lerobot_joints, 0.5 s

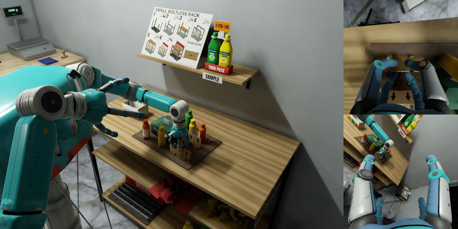R joints 69 40 -18 127 82 -78 111, 373 -33 560, 31 83 -46, 94 -33 4, 126, tips 0 -73 123, 72 0 123, 0 72 123, -72 0 123. L joints 18 54 -23 94 57 -89 40, 412 437 80, 1 -1 -100, -95 -32 -1, 26, tips 0 20 123, 19 0 123, 0 -20 123, -20 0 123. Torso joints 562. Base. Camera 676 -564 905, -25 81 -52, 96 28 -1
{"right_j1.pos": 68.7, "right_j2.pos": 40.0, "right_j3.pos": -18.0, "right_j4.pos": 127.1, "right_j5.pos": 82.4, "right_j6.pos": -77.5, "right_j7.pos": 110.5, "right_grip.pos": 100, "right_thumb_x.pos": 0.0, "right_thumb_y.pos": -72.6, "right_thumb_z.pos": 123.2, "right_index_x.pos": 72.4, "right_index_y.pos": 0.0, "right_index_z.pos": 123.3, "right_middle_x.pos": 0.0, "right_middle_y.pos": 72.4, "right_middle_z.pos": 123.3, "right_ring_x.pos": -72.4, "right_ring_y.pos": 0.0, "right_ring_z.pos": 123.3, "left_j1.pos": 18.3, "left_j2.pos": 54.4, "left_j3.pos": -23.3, "left_j4.pos": 93.9, "left_j5.pos": 56.9, "left_j6.pos": -89.2, "left_j7.pos": 40.5, "left_grip.pos": 21, "left_thumb_x.pos": 0.0, "left_thumb_y.pos": 19.7, "left_thumb_z.pos": 123.4, "left_index_x.pos": 19.4, "left_index_y.pos": 0.0, "left_index_z.pos": 123.2, "left_middle_x.pos": 0.0, "left_middle_y.pos": -19.6, "left_middle_z.pos": 123.4, "left_ring_x.pos": -19.6, "left_ring_y.pos": 0.0, "left_ring_z.pos": 123.1, "t1.pos": 562.1, "forward.pos": 0.0, "left.pos": 0.0, "turn_left.pos": 0.0}

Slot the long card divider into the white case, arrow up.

{"right_j1.pos": 68.7, "right_j2.pos": 40.0, "right_j3.pos": -18.0, "right_j4.pos": 127.1, "right_j5.pos": 82.4, "right_j6.pos": -77.5, "right_j7.pos": 110.5, "right_grip.pos": 100, "right_thumb_x.pos": 0.0, "right_thumb_y.pos": -72.5, "right_thumb_z.pos": 123.2, "right_index_x.pos": 72.3, "right_index_y.pos": 0.0, "right_index_z.pos": 123.3, "right_middle_x.pos": 0.0, "right_middle_y.pos": 72.3, "right_middle_z.pos": 123.3, "right_ring_x.pos": -72.3, "right_ring_y.pos": 0.0, "right_ring_z.pos": 123.3, "left_j1.pos": 18.3, "left_j2.pos": 54.4, "left_j3.pos": -23.3, "left_j4.pos": 94.0, "left_j5.pos": 56.9, "left_j6.pos": -89.2, "left_j7.pos": 40.5, "left_grip.pos": 8, "left_thumb_x.pos": 0.0, "left_thumb_y.pos": 10.5, "left_thumb_z.pos": 123.5, "left_index_x.pos": 12.3, "left_index_y.pos": 0.0, "left_index_z.pos": 123.4, "left_middle_x.pos": 0.0, "left_middle_y.pos": -11.2, "left_middle_z.pos": 123.6, "left_ring_x.pos": -12.5, "left_ring_y.pos": 0.0, "left_ring_z.pos": 123.3, "t1.pos": 562.1, "forward.pos": 0.1, "left.pos": 0.0, "turn_left.pos": 0.0}
